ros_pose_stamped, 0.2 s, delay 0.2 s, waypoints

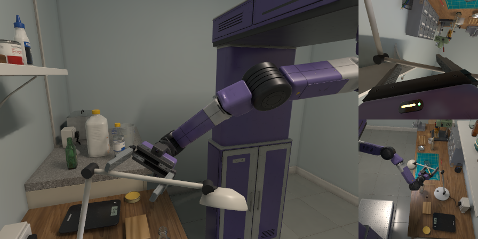R 309 -747 361, 82 -57 1, 52 74 -42, 110. Camera 731 -765 589, -93 28 -22, 29 96 0
pose: {position: {x: 0.3091, y: -0.7473, z: 0.3611}, orientation: {x: 0.060, y: 0.699, z: -0.355, w: 0.617}}
gripper: {position: 0.1100}

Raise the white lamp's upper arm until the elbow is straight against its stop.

pose: {position: {x: 0.3086, y: -0.7476, z: 0.3690}, orientation: {x: 0.159, y: 0.701, z: -0.260, w: 0.644}}
